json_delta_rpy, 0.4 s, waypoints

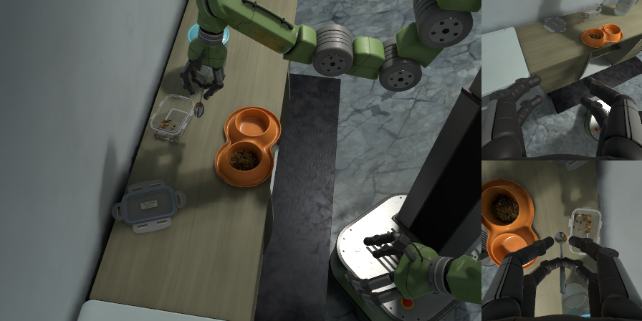R 530 -511 153, 26 3 -97, 60 -79 14, 22, tips 18 -19 146, 18 19 147, -18 6 143, -18 -7 142. L 560 101 227, 25 -68 -69, -94 -34 -1, 64, tips 18 40 147, 18 -40 147, -18 -40 146, -18 40 146. Camera 969 273 1128, -33 -46 -82, -81 59 0

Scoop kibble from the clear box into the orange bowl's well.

{"right": {"position": {"x": 6.1, "y": -55.5, "z": -0.6}, "rotation": {"roll": 6.1, "pitch": -2.4, "yaw": -4.2}, "thumb": {"thumb_x": 0.0, "thumb_y": 0.0, "thumb_z": 0.6}, "index": {"index_x": 0.0, "index_y": 0.3, "index_z": 0.3}, "middle": {"middle_x": 0.0, "middle_y": -18.3, "middle_z": -10.9}, "ring": {"ring_x": 0.0, "ring_y": 18.4, "ring_z": -10.8}}, "left": {"position": {"x": -0.1, "y": 0.0, "z": 0.0}, "thumb": {"thumb_x": 0.0, "thumb_y": -0.6, "thumb_z": 0.0}, "index": {"index_x": 0.0, "index_y": -0.3, "index_z": 0.0}, "middle": {"middle_x": 0.0, "middle_y": -0.6, "middle_z": 0.0}, "ring": {"ring_x": 0.0, "ring_y": 0.6, "ring_z": 0.0}}}
